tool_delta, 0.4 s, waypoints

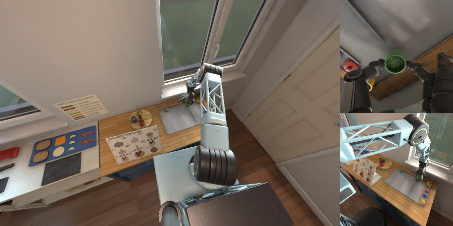R 211 1091 886, 1 100 0, -92 1 38, 50, tips 0 -40 176, 30 108 170, 0 33 178, -30 109 170. Base. Camera 1168, 0 83 56, 100 0 0

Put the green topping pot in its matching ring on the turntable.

R565527449500500499486t500510498i500497502m500485496r500499501 B500500500
